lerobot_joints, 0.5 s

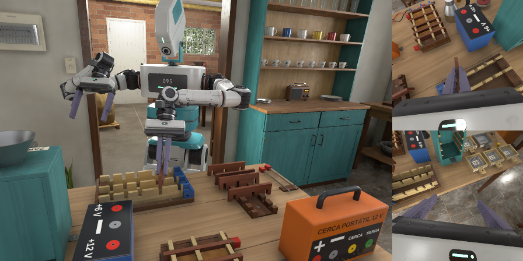R joints 74 48 -48 125 -117 108 62, 492 -215 231, 57 0 -82, 0 -100 0, 128. L joints 87 27 -85 84 -126 81 70, 660 153 129, 56 11 -82, 19 -98 0, 9. Torso joints 351. Base. Camera 1302 382 486, -93 -18 -31, -20 98 4
{"right_j1.pos": 74.4, "right_j2.pos": 47.5, "right_j3.pos": -48.2, "right_j4.pos": 125.5, "right_j5.pos": -116.5, "right_j6.pos": 107.7, "right_j7.pos": 61.6, "right_grip.pos": 100, "left_j1.pos": 87.4, "left_j2.pos": 26.9, "left_j3.pos": -85.1, "left_j4.pos": 84.2, "left_j5.pos": -125.5, "left_j6.pos": 80.8, "left_j7.pos": 70.0, "left_grip.pos": 7, "t1.pos": 350.7, "forward.pos": 0.0, "left.pos": 0.0, "turn_left.pos": 0.0}

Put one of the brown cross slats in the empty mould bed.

{"right_j1.pos": 74.4, "right_j2.pos": 47.5, "right_j3.pos": -48.2, "right_j4.pos": 125.5, "right_j5.pos": -116.6, "right_j6.pos": 107.7, "right_j7.pos": 61.7, "right_grip.pos": 100, "left_j1.pos": 87.4, "left_j2.pos": 5.0, "left_j3.pos": -86.5, "left_j4.pos": 63.8, "left_j5.pos": -129.3, "left_j6.pos": 90.6, "left_j7.pos": 87.6, "left_grip.pos": 0, "t1.pos": 350.8, "forward.pos": 0.0, "left.pos": 0.0, "turn_left.pos": 0.0}
